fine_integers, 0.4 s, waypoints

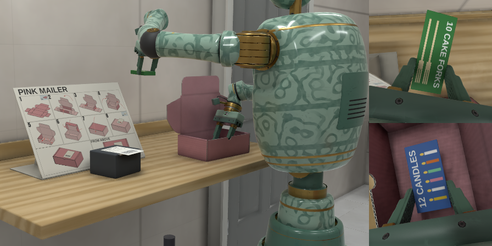R 370 9 43, 2 45 -89, 100 -5 -1, 54. L 641 149 304, 39 -10 -92, -25 -97 -1, 48. Base. Camera -771 1388 386, 69 -71 -15, -72 -70 1
36982,855,4300,-20160,-19065,-4754,5429,64137,14910,30356,30060,-3863,6290,4839,0,0,0

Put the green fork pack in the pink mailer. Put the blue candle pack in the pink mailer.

37019,796,3468,-20071,-19126,-4724,6729,57021,13088,31818,28507,-8343,5860,4352,-1,-2,-1
